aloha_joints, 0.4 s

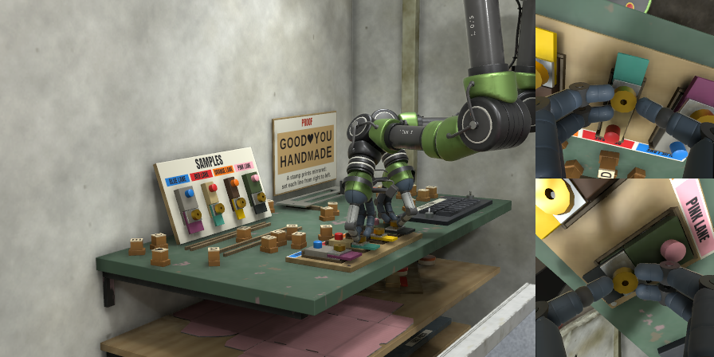R joints -35 -4 94 34 -105 68, 321 9 36, 6 -2 -100, 88 -48 6, 21, tips 0 -20 129, 12 18 130, -12 18 131. L joints -20 -18 106 -33 -106 -64, 320 190 36, 2 -5 -100, -18 98 -5, 20, tips 0 19 130, 12 -19 131, -12 -18 130. Torso joints 816. Base. Camera -468 1648 435, 57 -81 -16, -82 -58 -1
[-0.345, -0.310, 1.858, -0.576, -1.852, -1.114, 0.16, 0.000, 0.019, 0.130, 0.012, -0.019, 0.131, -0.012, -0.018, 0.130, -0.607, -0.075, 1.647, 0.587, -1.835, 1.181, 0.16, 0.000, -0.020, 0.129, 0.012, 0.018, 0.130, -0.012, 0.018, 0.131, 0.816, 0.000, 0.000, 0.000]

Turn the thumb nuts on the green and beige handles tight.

[-0.357, -0.324, 1.862, -0.606, -1.776, -1.226, 0.01, 0.000, 0.013, 0.126, 0.012, -0.013, 0.128, -0.012, -0.013, 0.129, -0.595, -0.092, 1.655, 0.618, -1.756, 1.292, 0.02, 0.000, -0.013, 0.126, 0.012, 0.013, 0.128, -0.012, 0.011, 0.128, 0.816, 0.000, 0.000, 0.000]
